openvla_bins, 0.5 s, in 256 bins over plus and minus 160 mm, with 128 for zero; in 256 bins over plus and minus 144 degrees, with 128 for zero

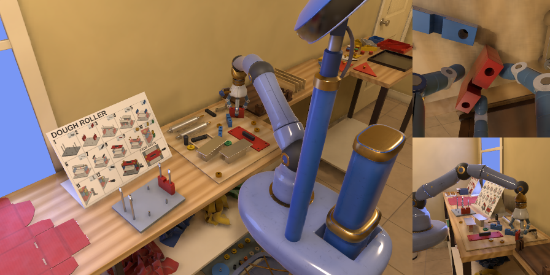R 156 -139 1685, 0 81 58, 12 -58 81, 46, tips 0 -31 146, 27 16 147, -27 15 146. Base. Camera 909, -1 -82 -58

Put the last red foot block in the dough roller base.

128 128 128 128 128 128 32 128 137 127 118 122 126 137 123 126 128 128 128
